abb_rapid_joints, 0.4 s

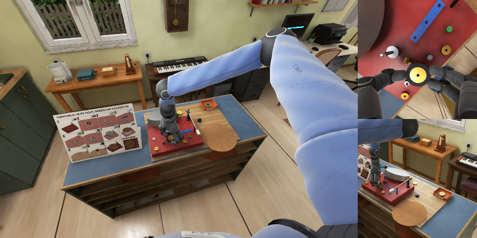R joints 95 21 -116 108 -66 -4 -49, 666 -22 953, 0 -1 -100, -71 -71 0, 46, tips 0 -35 158, 15 34 160, -15 33 160. Torso joints 857. Base. Head -7 46. Camera 139 -14 1674, 69 -8 -72, -12 -99 0
MoveAbsJ [94.6,20.8,-115.5,108.1,-66.4,-3.6,-49.3], vmax, fine, tool0;
g_MoveTo 46.4;
Set_thumb [0.0,-35.2,158.5];
Set_index [15.2,34.2,159.9];
Set_middle [-15.2,33.2,159.9];
Set_torso [857.4];
Set_base [0.0,0.0,0.0];
Set_head [-6.8,45.8];

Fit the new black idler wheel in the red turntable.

MoveAbsJ [94.5,20.6,-115.5,107.8,-66.4,-3.4,-49.5], vmax, fine, tool0;
g_MoveTo 31.3;
Set_thumb [0.0,-32.2,157.6];
Set_index [15.2,31.3,158.8];
Set_middle [-15.2,30.5,159.0];
